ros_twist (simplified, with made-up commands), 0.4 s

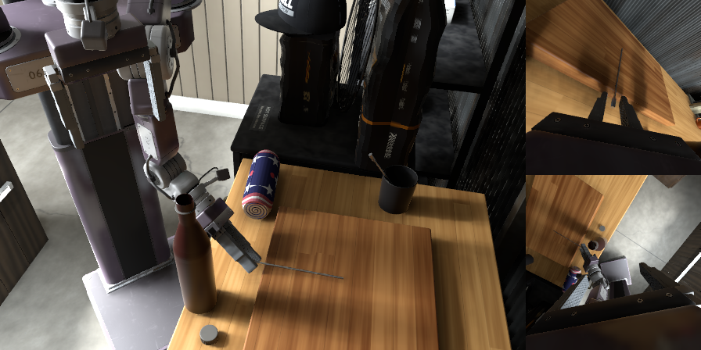R 443 -56 418, 0 0 -100, 0 -100 0, 110. L 504 123 36, 77 31 -56, 61 -61 50, 28. Camera 1013 -172 818, -62 39 -68, 53 85 0

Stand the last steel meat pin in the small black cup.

right_twist: {linear: {x: 0.000, y: 0.000, z: 0.000}, angular: {x: 0.00, y: 0.00, z: 0.00}}
right_gripper: {position: 0.110}
left_twist: {linear: {x: 0.000, y: 0.001, z: 0.000}, angular: {x: 0.00, y: 0.00, z: 0.00}}
left_gripper: {position: 0.000}
